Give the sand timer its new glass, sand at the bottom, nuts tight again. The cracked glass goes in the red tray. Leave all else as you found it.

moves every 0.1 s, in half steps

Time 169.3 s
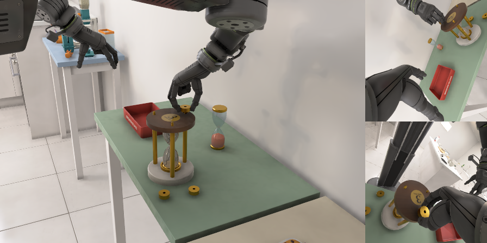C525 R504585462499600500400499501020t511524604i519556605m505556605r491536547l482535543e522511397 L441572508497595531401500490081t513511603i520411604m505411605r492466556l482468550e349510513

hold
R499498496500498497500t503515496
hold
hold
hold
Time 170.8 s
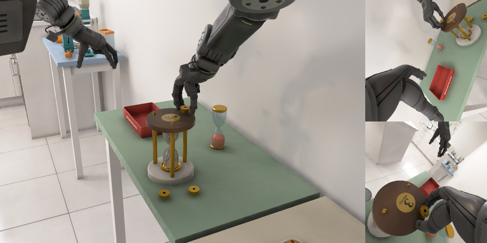C525 R505586462502600499450502586034t512515604i520562605m505563605r491534552l482533547e528501383 L440572507497595531401500490081t513511603i520411604m505411605r492466556l482468550e349510513

R497496500503570503500r500500502l500500502e501476499
R496496498501564504500r500499502l500500501
R497496500501568501500r500499503l501500501
R501498499503578500500l501500501
R504496499503596497500l500500501
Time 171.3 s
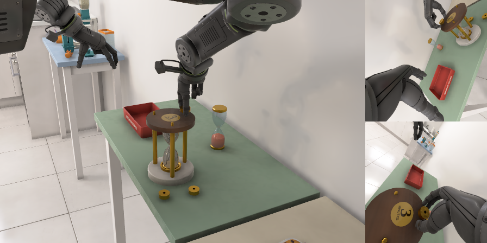C525 R504586462499600498497502600035t512515604i520562605m505563605r491533555l482533549e528505378 L440572507497595531401500490081t513511603i520411604m505411605r492466556l482468550e349510513

R503496500503610497500r500501501l500500501e485582490
R500498500503616497500
R499498501503608497500e482550539
R497498500503576497500
R499498499
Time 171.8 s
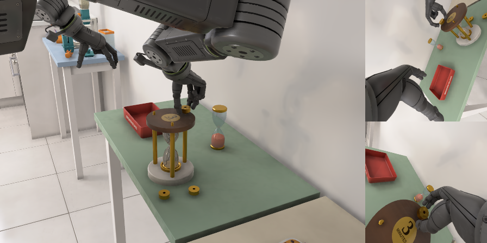C525 R504585462500600500562500578035t512515604i520562605m505563605r491534555l482533550e525518379 L440572508497595531401500490081t513511603i520411604m505411605r492466556l482468550e349510513

hold
R500500497500504500500
hold
hold
R499500496500498500500t500505500i500496500m500495500
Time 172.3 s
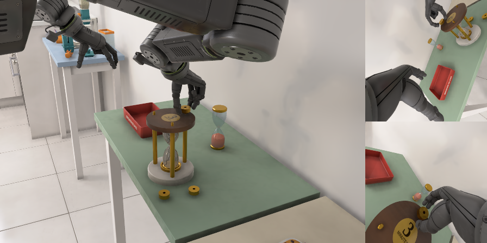C525 R504585462500600500565500576034t512516604i520562605m505563605r491534555l482533550e525519380 L440572507497595531401500490081t513511603i520411604m505411605r492466556l482468550e349510513

Rt500511500i500490500m500490500
R499500496500496500500t500504500i500499500m500499500
Rt500499500i500501500m500499500
Rt500503500i500499500m500498500
R500500497500498500500t501510498i500494499m500494498r500500498l501500499
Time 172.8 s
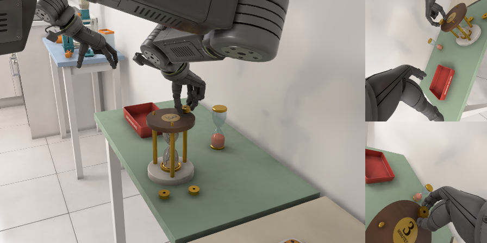C525 R504585462500600500563500577023t512521604i520558605m506557605r491534555l482533550e525518380 L440572507497595531401500490081t513511603i520411604m505411605r492466556l482468550e349510513

R500498497500496500500t502516496i499491498m499492497l501500498
R500498497500490500500m499492497r500500497
R500498497500462500500t501515496m500492498l500500498e509476486
R501496499500430500500i499492498r500500498l500500498
R501496499500402500500r500500498
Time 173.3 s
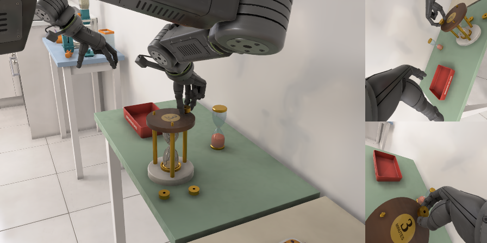C525 R504585462500600499542501591020t513523604i520556605m505556605r492534552l482533546e526516378 L440572507497595531401500490081t513511603i520411604m505411605r492466556l482468550e349510513

R503498497500392500500r500500498l500500498
R501498499501400501500e514424512
R501498499501414501500r500500498l500501498
R499498499501430501500e503428544
R500498497500438500500e499446540
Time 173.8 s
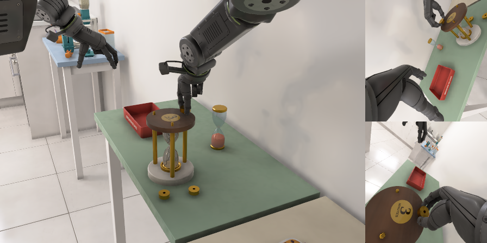C525 R504585462500600499479501598020t512523604i520556605m506556605r492534549l482534544e529501380 L441572508497595531401500490081t513511603i520411604m505411605r492466556l482468550e349510513

R499498499501440499500r500501498l500501499e498480521
R497498497501436499500
R497498497500420500500
R496496496500402503500
R497496497501382504500e482568536
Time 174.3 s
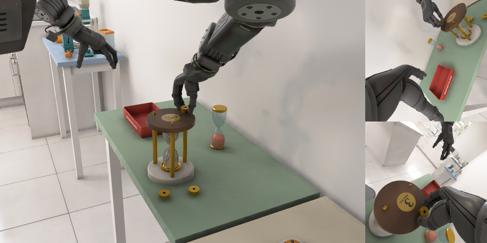C525 R505585462501600498432502573020t512523604i520556605m506556605r492535547l482535543e528505382 L440572507497595531401500490081t513511603i520411604m505411605r492466556l482468550e349510513

R496498498501372504500r500501499
R496498498503372503500e471528588
R497498497501384501500
R497496497501420501500
R497494497500456500500
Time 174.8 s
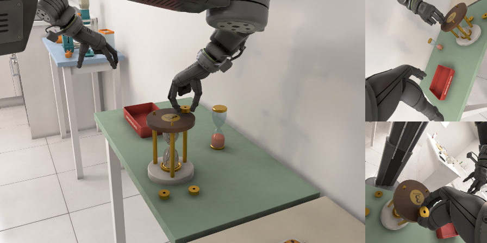C525 R504585462499600500400499504020t512523604i520556605m506556605r492535547l482535543e523512396 L441572508497595531401500490081t513511603i520411604m505411605r492466556l482468550e349510513

hold
hold
hold
hold
hold
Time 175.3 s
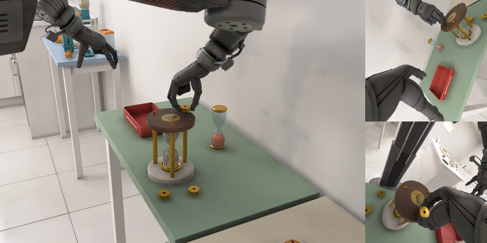C525 R504585462500600500400500500020t512523604i520555605m506555605r492535547l482535543e522512398 L440572507497595531401500490081t513511603i520411604m505411605r492466556l482468550e349510513

R500490497500510500500t503516495m499492497r500501500e504486496
R500482494500522500500e510484482
R503478492500534500500e515484466
R505478487500542500500e518484455
R509480483500548500500
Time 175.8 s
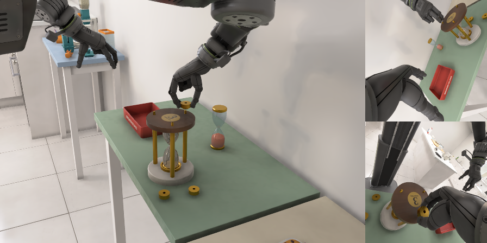C525 R505582461500600500402500519020t513523604i520556605m505555605r492536547l482535543e524509393 L440572507497595531401500490081t513511603i520411604m505411605r492466556l482468550e349510513

R510480479500550500500
R512478478500550500500
R513476476500550500500
R515476472500550500500
R515476469501550501500e511474439
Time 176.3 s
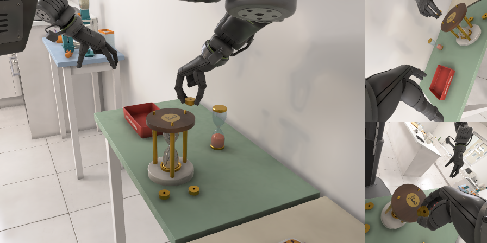C525 R508577457500600499415501553020t513523604i520556605m505555605r492536547l482535543e528505380 L440572507497595531401500490081t513511603i520411604m505411605r492466556l482468550e349510513

R515476469501550501500e510468441
R515476469501550501500
R515478472500550500500
R515480472500550500500t501516495i499492498
R513486473500550500500
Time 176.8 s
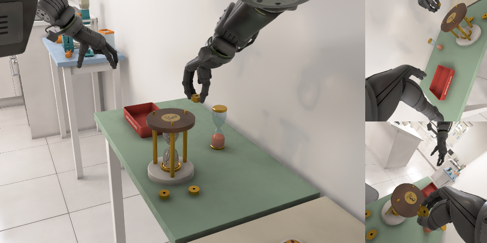C525 R511573451500600500439500579020t513523604i520556605m505555605r492536547l482535543e529498368 L441572507497595531401500490081t513511603i520411604m505411605r492466556l482468550e349510513

R512492475500550500500
R512502478500548500500
R510514482500550500500e498490477 Le503498500
R513532488500550500500e499502490
R513552493500550500500e499522501
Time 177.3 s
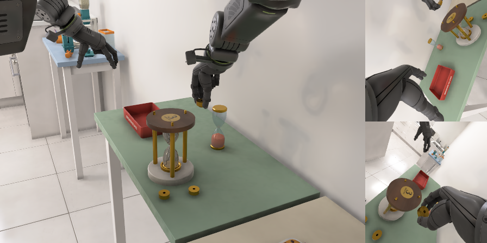C525 R514576447500600500471500596020t513523604i520556605m505555605r492536547l482535543e529495362 L440572507497595531401500490081t513511603i520411604m505411605r492466556l482468550e349510513

R514582498500550500500
R518606502500548500500
R523624503501546499500
R525634501503542500500
R526640498501540499500
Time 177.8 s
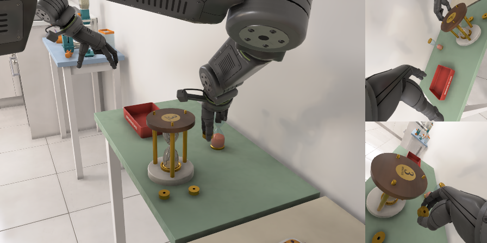C525 R519599448499600500503500600020t513523604i520556605m505555605r492536547l482535543e528510364 L441572507497595531401500490081t513511603i520411604m505411605r492466556l482468550e349510513

R524642494501536499500
R519634493501532499500
R511620495501528499500
R506590494501520499500t500516495m501492497
R502558496
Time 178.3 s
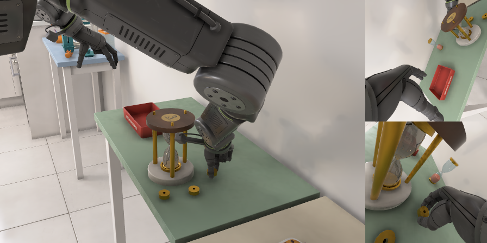C525 R522624447499600500522500598020t512523604i520556605m505555605r492536547l482535543e520531366 L440572507497595531401500490081t513511603i520411604m505411605r492466556l482468550e349510513

R500528497
hold
hold
hold
hold
Rt501508498i499496499m500496498
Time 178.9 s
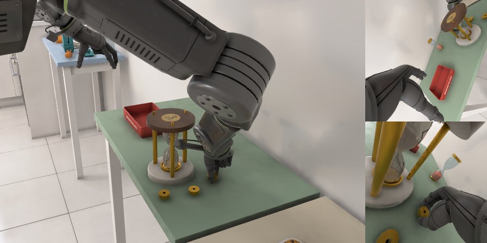C525 R522626447500600500523500597020t511523604i520556605m506556605r492536547l482535543e518534367 L440572507497595531401500490081t513511603i520411604m505411605r492466556l482468550e349510513

Rt501500500i500499500m500499500
Rt500499500i500501500m500501500
R499496499t500499500i500502500m500502500
R499480499t500499500i500503500m500502500
R500462497499504501500t500498500i500503500m500503500
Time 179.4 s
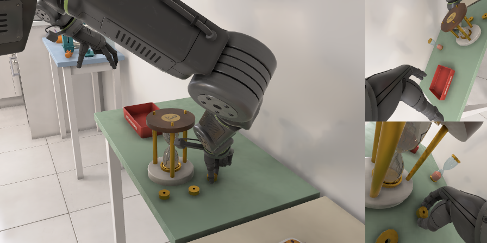C525 R522624447500600500523500597025t511520604i520558605m506558605r492536547l482535543e518534366 L440572507497595531401500490081t513511603i520411604m505411605r492466556l482468550e349510513

R499456496498514510500t500492500i500508500m500508500r500499503l500499502e518466496
R497460494495524518500t501492500m500508500e517466498
R497470494494532528500i500505500r500498506l501498504e514472503
R497476494494536531500m499502500r500500503l500500503
R497480494494536531500r500500503l500500503
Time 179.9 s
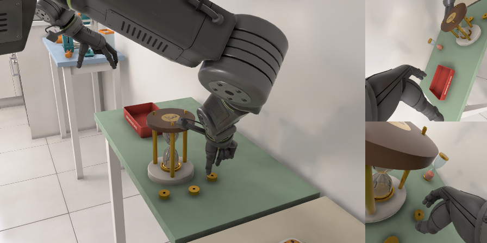C525 R521617447484599498541508591041t512513604i520566605m506567605r492535552l482534547e521528365 L440572507497595531401500490081t513511603i520411604m505411605r492466556l482468550e349510513

R497482494494536531500
R497482494494536531500r500500502
R497484494494536531500l500500501
R497484494494536531500
R497486494495536532500r500499501l501499501
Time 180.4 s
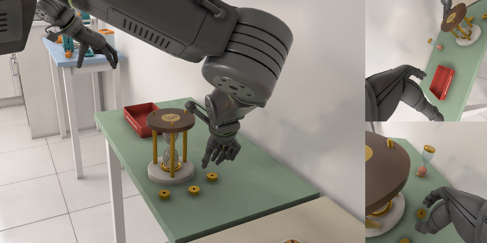C525 R520614446463593501559523577041t512512604i520566605m505567605r492535554l482534549e522526365 L440572507497595531401500490081t513511603i520411604m505411605r492466556l482468550e349510513

R499486493493536534500l501499501
R497488491493536534500
R497488491493536534500
R496488493493534534500
R497490494493534534500
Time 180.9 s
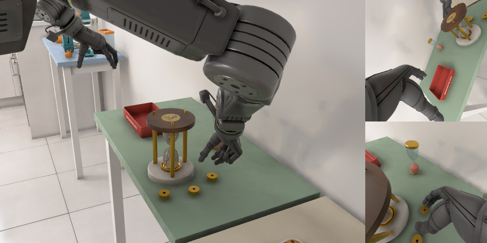C525 R519611445443581509569542559041t512512604i520566605m505567605r492534555l482533550e523525363 L440572507497595531401500490081t513511603i520411604m505411605r492466556l482468550e349510513

R497490494493534534500
R496490493493534534500
R496488493493534534500e501496499
R496488493493534534500
R496488493493532534500
